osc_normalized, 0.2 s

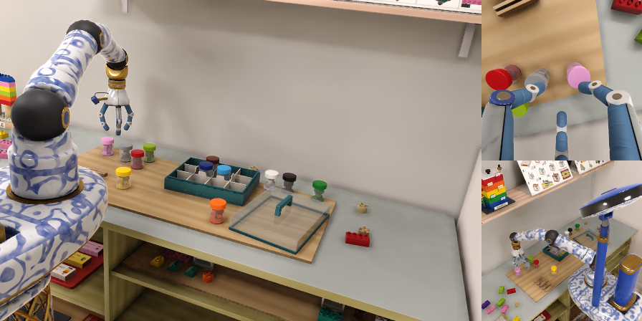R 638 233 116, -1 0 -100, 74 67 -1, 59, tips 0 -37 146, 33 19 147, -33 19 147. Base. Camera -629 -697 625, 88 31 -36, 36 -93 10

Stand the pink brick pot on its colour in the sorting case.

[-0.004, 0.153, -0.073, -0.010, 0.001, -0.031, 0.16, 0.000, 0.000, 0.000, 0.000, 0.000, 0.000, 0.000, 0.000, 0.000, 0.000, 0.000, 0.000]
